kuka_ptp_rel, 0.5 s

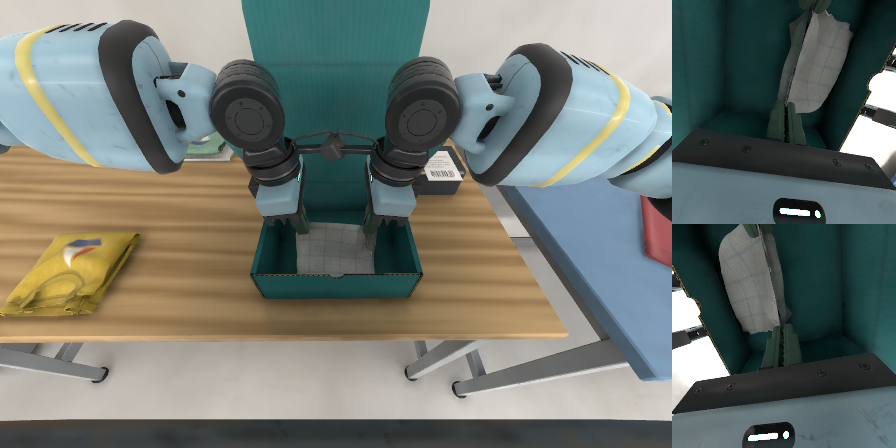R joints 128 28 -85 108 94 -87 -11, 481 -58 93, 6 13 -99, 100 1 6, 3. L joints 141 28 -101 107 104 -74 -13, 482 59 91, 3 -15 -99, -100 -1 -3, 3. Torso joints 307. Base. Head 0 50. Camera 222 0 403, 64 0 -77, 0 -100 0

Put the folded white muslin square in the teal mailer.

R: PTP_REL {A1 -2.31, A2 -0.32, A3 -1.63, A4 -2.11, A5 -4.68, A6 2.52, A7 -2.19}
R: GRIP(4.6)
L: PTP_REL {A1 -1.41, A2 -0.96, A3 -2.83, A4 -1.70, A5 -4.31, A6 3.53, A7 -0.81}
L: GRIP(2.4)
SET_torso({t1 -1.9})
